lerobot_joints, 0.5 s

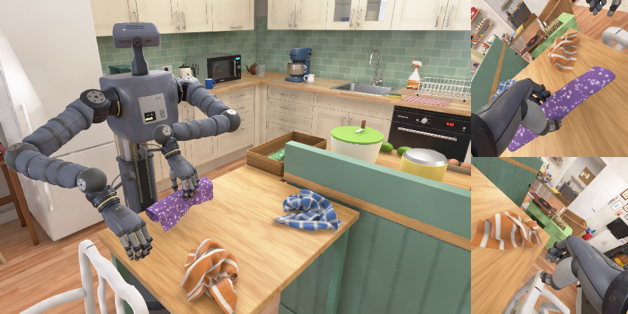R joints 52 66 -55 90 65 -43 15, 628 -398 123, 17 3 -98, 97 16 18, 29, tips 15 25 124, 21 69 125, 4 69 125, -12 69 122, -28 71 109. L joints 74 -2 -89 96 37 -98 94, 465 -135 117, -1 0 -100, -100 0 1, 41, tips 17 -15 125, 21 -71 126, 4 -70 126, -12 -68 122, -27 -65 109. Torso joints 749. Base. Camera 1286 -701 679, -64 66 -40, 72 69 -2
{"right_j1.pos": 51.7, "right_j2.pos": 65.6, "right_j3.pos": -54.7, "right_j4.pos": 89.5, "right_j5.pos": 64.6, "right_j6.pos": -43.3, "right_j7.pos": 14.7, "right_grip.pos": 30, "right_thumb_x.pos": 15.3, "right_thumb_y.pos": 25.0, "right_thumb_z.pos": 124.0, "right_index_x.pos": 21.2, "right_index_y.pos": 68.6, "right_index_z.pos": 125.3, "right_middle_x.pos": 4.0, "right_middle_y.pos": 68.6, "right_middle_z.pos": 125.4, "right_ring_x.pos": -12.4, "right_ring_y.pos": 68.9, "right_ring_z.pos": 121.7, "right_little_x.pos": -27.8, "right_little_y.pos": 70.8, "right_little_z.pos": 109.0, "left_j1.pos": 73.7, "left_j2.pos": -2.4, "left_j3.pos": -88.5, "left_j4.pos": 96.3, "left_j5.pos": 37.4, "left_j6.pos": -97.8, "left_j7.pos": 94.2, "left_grip.pos": 42, "left_thumb_x.pos": 16.9, "left_thumb_y.pos": -14.8, "left_thumb_z.pos": 124.7, "left_index_x.pos": 21.0, "left_index_y.pos": -71.0, "left_index_z.pos": 126.0, "left_middle_x.pos": 4.2, "left_middle_y.pos": -70.0, "left_middle_z.pos": 125.8, "left_ring_x.pos": -12.2, "left_ring_y.pos": -68.3, "left_ring_z.pos": 121.8, "left_little_x.pos": -27.4, "left_little_y.pos": -64.8, "left_little_z.pos": 109.5, "t1.pos": 749.2, "forward.pos": 0.0, "left.pos": 0.0, "turn_left.pos": 0.0}

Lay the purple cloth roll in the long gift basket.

{"right_j1.pos": 51.8, "right_j2.pos": 65.7, "right_j3.pos": -54.7, "right_j4.pos": 89.7, "right_j5.pos": 64.6, "right_j6.pos": -43.4, "right_j7.pos": 14.8, "right_grip.pos": 30, "right_thumb_x.pos": 15.3, "right_thumb_y.pos": 24.8, "right_thumb_z.pos": 124.0, "right_index_x.pos": 20.9, "right_index_y.pos": 68.7, "right_index_z.pos": 125.4, "right_middle_x.pos": 4.2, "right_middle_y.pos": 68.6, "right_middle_z.pos": 125.4, "right_ring_x.pos": -12.2, "right_ring_y.pos": 68.4, "right_ring_z.pos": 121.6, "right_little_x.pos": -27.7, "right_little_y.pos": 70.8, "right_little_z.pos": 108.9, "left_j1.pos": 78.1, "left_j2.pos": 11.9, "left_j3.pos": -85.6, "left_j4.pos": 114.6, "left_j5.pos": 45.0, "left_j6.pos": -101.7, "left_j7.pos": 95.0, "left_grip.pos": 27, "left_thumb_x.pos": 16.6, "left_thumb_y.pos": -34.1, "left_thumb_z.pos": 121.7, "left_index_x.pos": 20.7, "left_index_y.pos": -60.3, "left_index_z.pos": 123.8, "left_middle_x.pos": 3.7, "left_middle_y.pos": -64.5, "left_middle_z.pos": 124.6, "left_ring_x.pos": -12.6, "left_ring_y.pos": -65.5, "left_ring_z.pos": 121.4, "left_little_x.pos": -27.4, "left_little_y.pos": -64.5, "left_little_z.pos": 109.4, "t1.pos": 747.8, "forward.pos": 0.0, "left.pos": 0.0, "turn_left.pos": 0.0}
